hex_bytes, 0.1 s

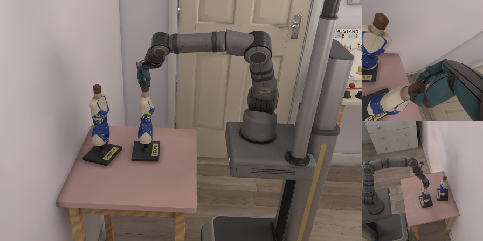R -117 585 1281, 0 100 0, -49 0 87, 22, tips 13 21 104, 20 55 105, 5 55 105. Base. Camera 1627, 1 50 87, 100 -3 0

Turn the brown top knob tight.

80580080D80780FA16EB2800800800800800800800800800800800800
